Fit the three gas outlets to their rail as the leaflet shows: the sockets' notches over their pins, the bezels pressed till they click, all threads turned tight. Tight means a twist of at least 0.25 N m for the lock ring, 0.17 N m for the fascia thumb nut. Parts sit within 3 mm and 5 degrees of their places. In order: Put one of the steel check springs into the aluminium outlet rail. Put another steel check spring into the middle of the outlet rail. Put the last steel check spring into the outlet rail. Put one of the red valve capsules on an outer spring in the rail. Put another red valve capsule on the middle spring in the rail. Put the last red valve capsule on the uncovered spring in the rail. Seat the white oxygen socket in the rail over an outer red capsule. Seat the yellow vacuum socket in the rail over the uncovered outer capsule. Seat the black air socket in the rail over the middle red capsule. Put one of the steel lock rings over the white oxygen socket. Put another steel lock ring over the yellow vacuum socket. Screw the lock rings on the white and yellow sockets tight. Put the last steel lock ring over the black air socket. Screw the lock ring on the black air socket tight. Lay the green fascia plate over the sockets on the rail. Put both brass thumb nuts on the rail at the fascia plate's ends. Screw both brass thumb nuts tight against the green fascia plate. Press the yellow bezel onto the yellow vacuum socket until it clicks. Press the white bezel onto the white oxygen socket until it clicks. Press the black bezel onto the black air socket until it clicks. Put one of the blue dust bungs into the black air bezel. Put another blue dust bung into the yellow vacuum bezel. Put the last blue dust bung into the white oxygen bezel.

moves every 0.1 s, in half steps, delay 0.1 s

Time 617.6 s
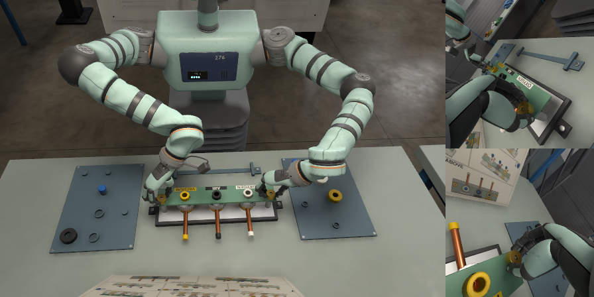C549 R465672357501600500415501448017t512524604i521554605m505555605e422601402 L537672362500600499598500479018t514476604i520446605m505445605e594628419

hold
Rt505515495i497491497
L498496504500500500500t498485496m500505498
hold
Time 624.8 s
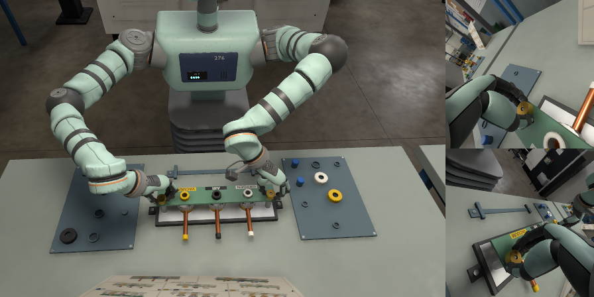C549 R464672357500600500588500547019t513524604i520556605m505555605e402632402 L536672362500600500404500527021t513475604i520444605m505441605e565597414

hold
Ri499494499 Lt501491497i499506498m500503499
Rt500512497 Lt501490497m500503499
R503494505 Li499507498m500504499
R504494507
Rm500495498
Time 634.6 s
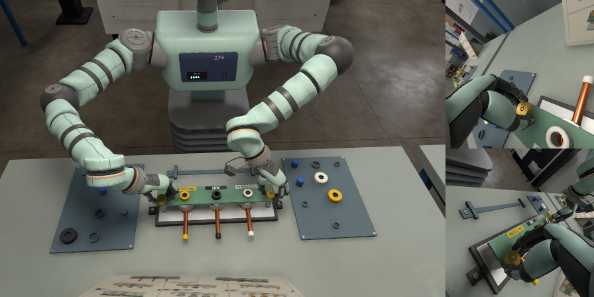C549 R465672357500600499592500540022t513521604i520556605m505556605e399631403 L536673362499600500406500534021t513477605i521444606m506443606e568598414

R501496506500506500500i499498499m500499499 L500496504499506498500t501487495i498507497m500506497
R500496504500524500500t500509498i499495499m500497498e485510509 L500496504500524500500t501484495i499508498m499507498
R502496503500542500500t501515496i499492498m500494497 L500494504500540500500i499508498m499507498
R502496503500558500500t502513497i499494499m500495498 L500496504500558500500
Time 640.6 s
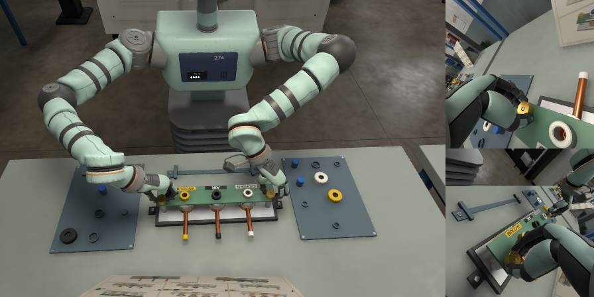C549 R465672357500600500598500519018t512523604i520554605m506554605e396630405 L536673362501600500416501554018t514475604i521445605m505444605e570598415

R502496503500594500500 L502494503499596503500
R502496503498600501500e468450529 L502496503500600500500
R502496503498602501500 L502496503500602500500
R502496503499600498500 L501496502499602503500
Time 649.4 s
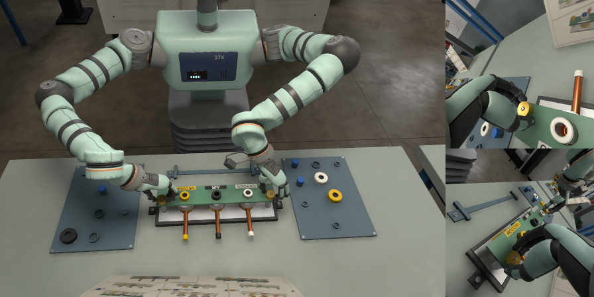C549 R464672357501600499594500533022t513522605i520556605m505557605e398630404 L536673362499600500409499541023t513477605i520443605m505442605e570598415

R503496505501466502500t500501500i500499500m501500500 L502494503501464497500t500497500i500504500m500500501
R503496505t500507498i500496499m500498499 L502494503499490498500i499500500m500501500
R503496505501512502500t501513496i499494498m500496498e500510500 L502496503499512498500t501491497i499503499m500504498
R502496503500528500500t501517495i499493498m499494498 L502496503500528500500t502487496i499504498m500506497
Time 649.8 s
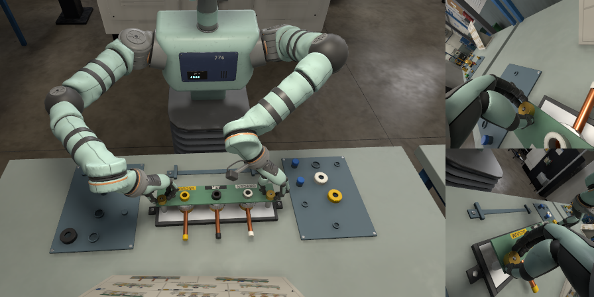C549 R465672357500600500590500544020t513522604i520554605m505555605e401631402 L536672362501600500405501531021t512476605i520443605m506443605e566597414

R502496503500544500500m500495498 L502496503500544500500m500505498
R502496503500560500500i499493498m500494498 L502496503500560500500i499506499m500505499
R502496503500576500500 L501496502500576500500t500488497m500506499
R502496503500590500500t503516495 L503496501501590502500t500487496i499507499m500506498
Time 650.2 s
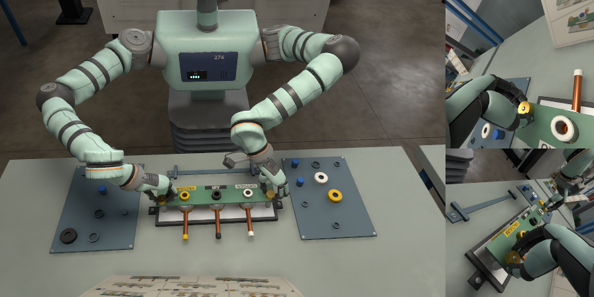C549 R464672357500600500600500501018t512523604i520554605m505554604e391630407 L536672363501600500427501568019t513475604i520444605m506444605e578600417

R502496503500596500500 L503496501501596502500t500485495i499508498m499507497
R502496503500596500500 L501496502498596501500t501484495
R502496503500596500500 L501496502498596501500
R502496503499596498500 L501496502501596502500
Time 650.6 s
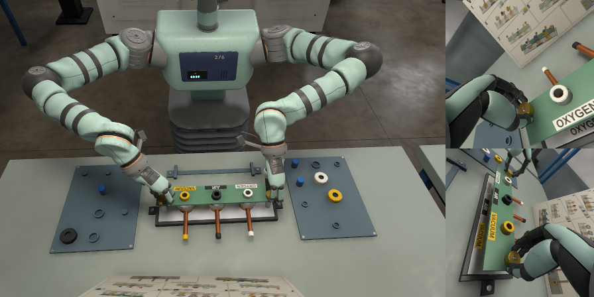C549 R464672357499600501581501441018t512524604i520554605m505555605e386624412 L536672363501600500482500598018t513475604i520445605m505444605e592607422

R502496503499588498500 L501496502501586502500e545526531
R501496502498574501500 L501496502499572503500
R501494502498556501500 L500496500499556503500
R501494502498540501500t506515495m500493497 L500496500499540503500
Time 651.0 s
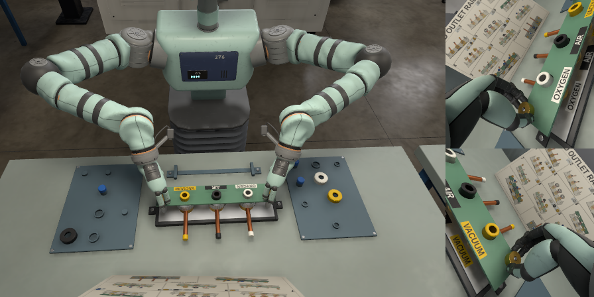C549 R465672358500600500533500406018t511524604i520554605m505555605e389617411 L537672363501600500542500591018t513475605i520445605m504445605e603613430

R501496502498524501500 L498496501501522502500t499483494m501505498
L498496501501508502500
R500494500501502502500
hold
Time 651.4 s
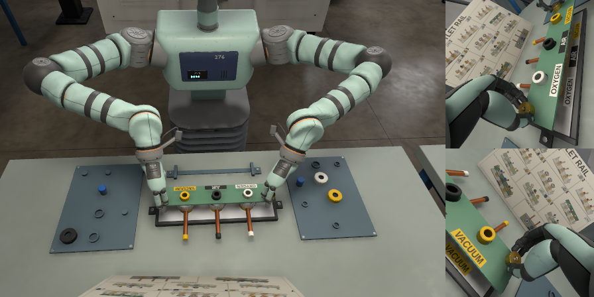C549 R465672358500600500519500402018t511524604i520554605m506556605e391616409 L537672363500600499555501584018t514475605i520445605m505445605e604615431

hold
R501496502500502500500 Lt497483495m500505499
R501496502500506500500t507522492i498490497m499488496 L497496502500506500500t499476490i499511496m500509497
R501496502500520500500t508526490i498488496m499487494 L497496502500518500500t499473488i498513495m500510496
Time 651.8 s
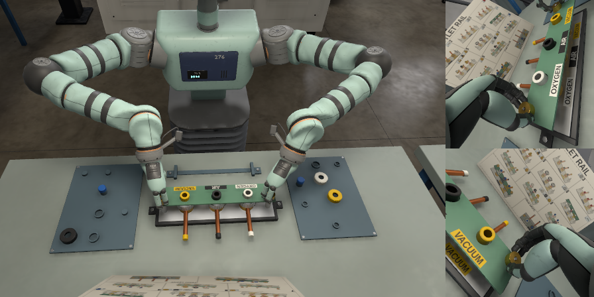C549 R465672358500600500518500402018t511524604i520554605m506556605e392616409 L537672363500600499555501583018t514475605i520445605m505445605e604615431

R501496502501532502500m499486494 L498496501503530501500t500471488m499512496
R501496502499536503500t508527489i498488496 L498496501503536501500
R501496502498538501500 L498496501500538500500
R499496503500538500500 L498496501500538500500i499513496m500511495
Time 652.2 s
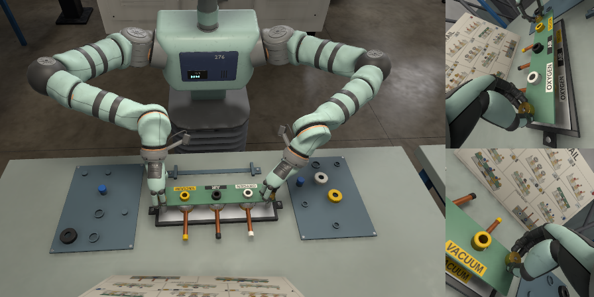C549 R465672358500600500496500400017t512525604i520553605m505555605e396614407 L537672363500600499573500569017t513475605i519445605m504446605e605617431

R499496503501538502500 L498496501501538502500
R501496502501540502500 L497496502501536502500
R499496503501540502500 L497496502503536501500
R499496503501538502500 L497496502503538501500t497473489m501510496
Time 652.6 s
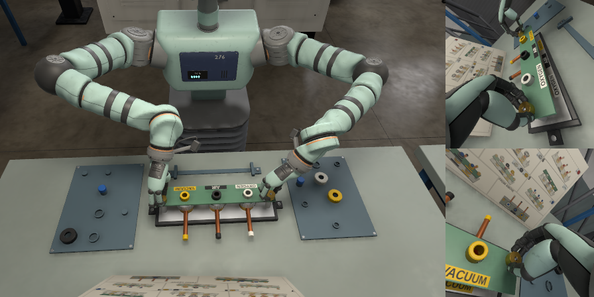C549 R465672358501600500464501407016t510525604i521553605m506556605e404610404 L537672362500600500590500543017t515474605i521445605m504446605e604623428

R497496502499538503500t511526489i497487495m499485493 L497496502500538500500e479512477
R498496504499540503500 L495496503500538500500t496475489i497513496
R498496504500538500500 L496496505502536499500
R498496504500524500500 L496496505503522501500t494476490i498512496m500509496
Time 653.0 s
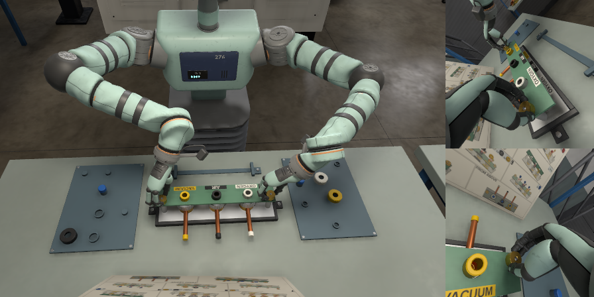C549 R465672357500600500443500418016t510526604i520553605m506556605e410607403 L537672362500600499598501519017t516474605i521445605m505445605e602625426

L496496505500508500500
Rt504522490i498489496m499483493 Lt493477490
Rt494515493m499487495 Lt492477490
R497494507500500500500t493505498
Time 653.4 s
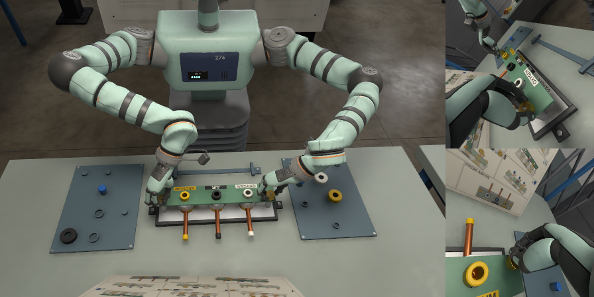C549 R465672356500600500437500422000t523544597i519550604m505554604e413605402 L537672362499600499599501513017t517474605i521445605m505446605e601626425

Rt493505498i499489496m499487495
hold
Rt494506498i499488496m500486495
Rt496506497 Lt491476489
Rt495501501i498492498m499490496
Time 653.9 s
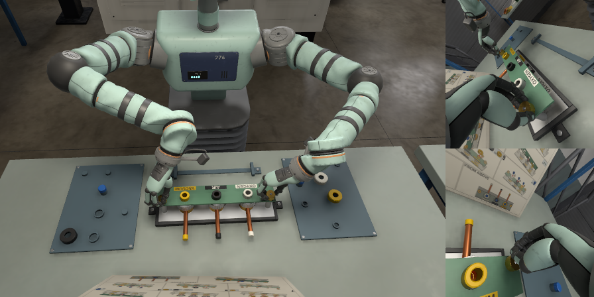C549 R465672356501600499437500422000t522544597i520549604m506553605e413606402 L537672362500600499599501513017t516474605i521445605m505446605e601626425

Rt492487505i500503500m499500499
Rt491474507i501511501m500508500 Lt491474489i497512496
Rt490470506i501513501m500510500 Lt492474488i497513496m501510496
Rt489466507m500510500
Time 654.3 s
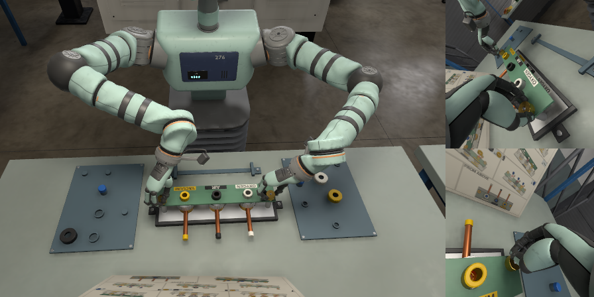C549 R465671356501600499437500422003t520540599i520555605m505557605e413605402 L537672362499600499599501513017t515474604i521445605m504445605e601626425

R498504504t491468504i499505500m500505500
Rt493474502m500501500
Rt499497500m500499500
Rt502507500
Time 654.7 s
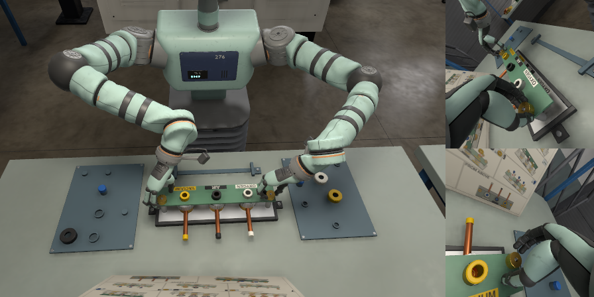C549 R465672357500600500437500422044t510506604i520563605m505563605e413606402 L537672363499600499599501513017t514474604i520445605m505445605e600626425

Rt503510500 Lt493475489i498512496m500510496
hold
hold
hold
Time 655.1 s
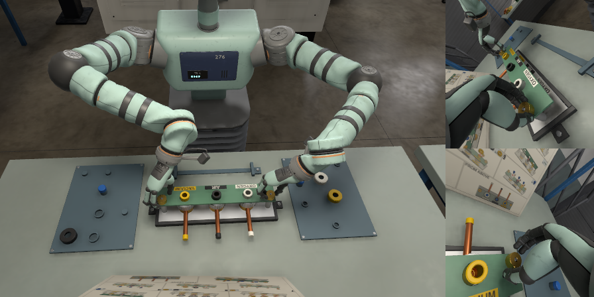C549 R465672357500600500437500422034t512516604i520563605m505563605e413606402 L537672363499600499599501513017t513474604i520445605m505445605e600626425

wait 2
R496498500
R496500500
hold
R497498502
hold
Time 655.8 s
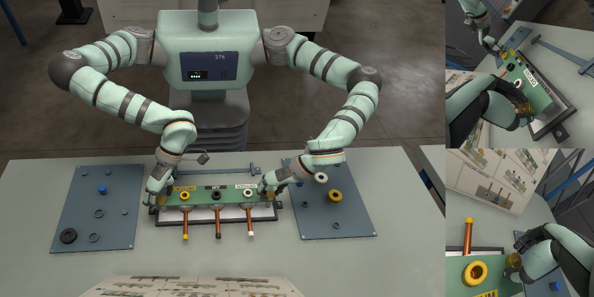C549 R465672357500600500437500422034t512516604i520563605m505563605e413606402 L537672363499600499599501513017t513474604i520445605m505445605e600626424

Ri500499500 Lt494476490
R498496504m500499500 Lt495488496i499506498m500505498
R497496507501498502500t501507499i500496499m500496499 L497496502500500500500t500501500i500499500m500500501
Rt500502500i500499500m500498500 Lm500499500
R498498504500498500500t501506499i500497499m500497499 L497496502502500499500t500501500i500498500m500498500
R498498504500488500500t501511498i500494499m500494499 L497496502502488499500t499501499i500498500m500497499
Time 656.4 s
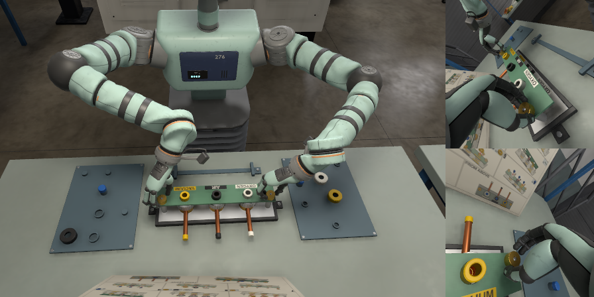C549 R465672357499600500438500422028t513519604i520560605m505560605e413606402 L537672363499600500599501514021t514477605i520444605m505444606e600626424

R499498503500470500500t500499500i500501500m500500501 L498496501500470500500t499502500i500496500m500496500
R498498504502448499500i500502501m500502501 L499496503500448500500t498505499i500496500m500496500
R498498504501428497500t499494501 L498498504500428500500t499505500
R496498505499416498500 L497496502497418499500t499503500
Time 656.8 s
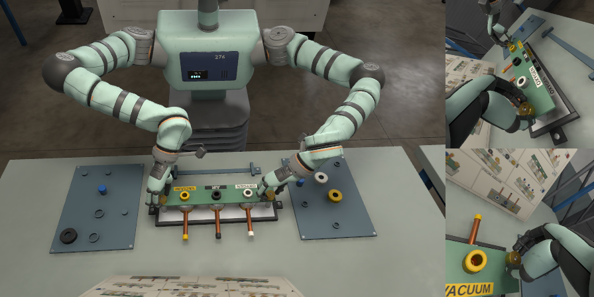C549 R465672357499600501457501410025t513521604i520559605m505559605e407609403 L537672362500600501593500536027t514479605i520441605m505440605e603623427

R495498503499412498500t500499501i500499500m500499500 L497496502497414499500t500499500m500501500
R497498502499424498500t500505500i500495500m500495500 L498496504500424500500t500494500i500506500m500505500
R497498502499442498500 L499496503501442502500i500510500
R499496503499464498500t500506500i500495500m500495500 L500496500498466501500i500505500m500505500e489486493
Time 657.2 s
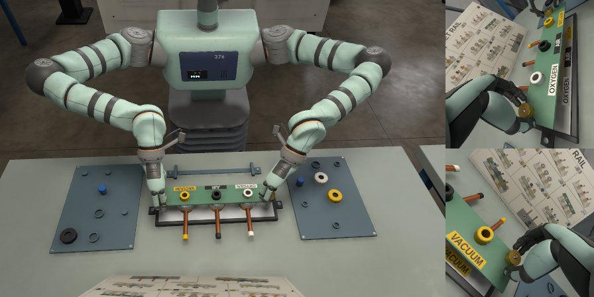C549 R464672358499600500521500402026t513520605i520558606m505558606e390617410 L536672363500600500552500586026t513480604i520442605m505442605e603613430

Rt500504500i500499500m500499500 Lt500496500i500505500m500505500
Rt500504500 L502496503500500500500t500501500i499500500m500505500
R500498504500502500500t500500499i500497499m500498499 Lt501489497i499506498m500504498
R499498503500512500500t501511497i499491498m500492497 L501498502500510500500t502479493i498511496m500509495
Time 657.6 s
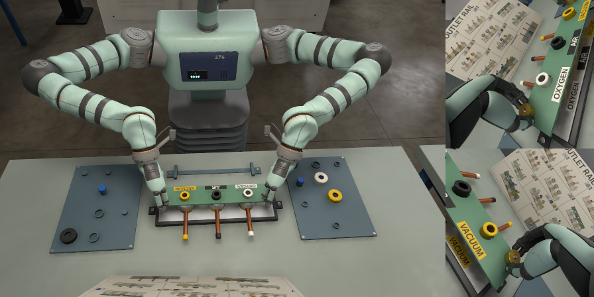C549 R464672358500600500532500405021t513524605i520558606m505557606e389618411 L537672362500600499543501590021t513478605i521446606m505445606e603612430

R501498502500526500500t502520493i498486496m499487495 L499498503500526500500t503472489i498515494m500512493
R502496503500534500500t503526490i498483495m499485494 L499496503500534500500t502477491i498512496m500510495
R500496504500536500500 L499496503500536500500i498513496
R499496503500538500500t506526489 L499496503500538500500t499477491
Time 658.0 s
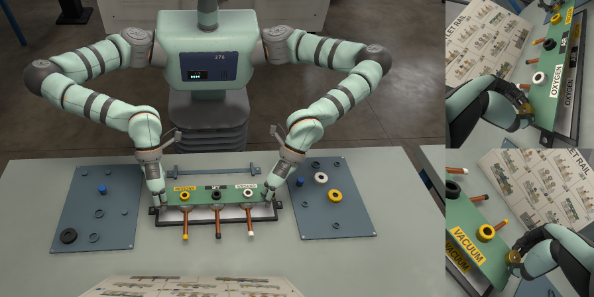C549 R464673358500600500512500401017t510525604i521555605m505554605e393616409 L537672362500600500560500580017t516476604i521447605m505447605e604614431

R499496503500538500500 L499496503500538500500t498477491i497514495m500510496
R499496503500538500500t509525489 L498496504500538500500t496476490i497515494m500511495
R499496503500538500500 L498496504500538500500
R498496504501540502500 L499496503498538501500t494476490
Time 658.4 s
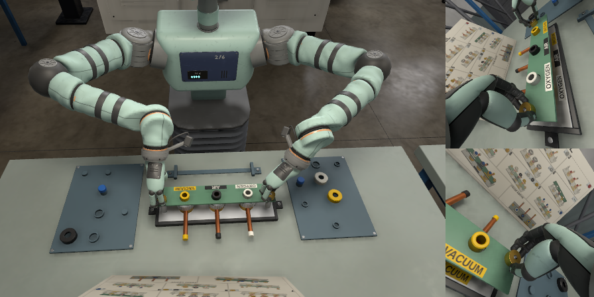C549 R464673358500600500488500401015t507526603i522554605m504554605e397614406 L537672362500600500578500563016t519475604i520447605m505447604e604618430

R499496503501540502500t512523491 L499496503498540501500
R499496503498528501500t512522491 L499496503499530498500
Rt513521492i495487495m500488495 Lt491477490i497513495
Rt514520492m500490495 L501496502
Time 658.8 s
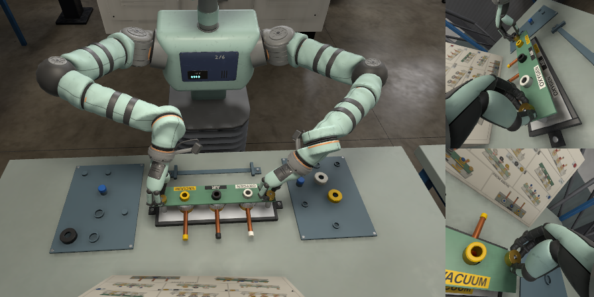C549 R464673358500600500462500408014t507527603i522554605m504553605e404611404 L536672363499600500592501540014t520474603i520449605m505447604e603622428

Rt514519493i496487495m500492496 Lt490477490i498511496
Rt513518493m500493497 Lt492478491m500510496
Rt514519493 Lt495489497i499505498m500505498
Rt514520492 Lt501500500i499500500m500501500
Lt500501500i500499500m500499500
Lt500501500i500499500m500498500
